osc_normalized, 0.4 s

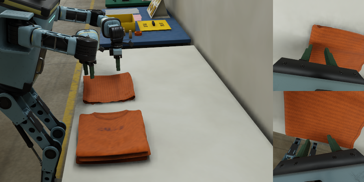R 324 -61 891, 0 1 -100, 54 -84 0, 58. L 482 61 880, -1 -1 -100, 6 -100 1, 41. Base. Camera 532 -1828 1584, 3 91 -41, 100 -4 -3

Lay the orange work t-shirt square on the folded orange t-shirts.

[-0.072, 0.349, -0.024, 0.000, 0.000, -0.337, 0.05, 0.074, 0.075, 0.001, -0.001, -0.008, 0.026, 0.25, 0.000, 0.000, 0.000]
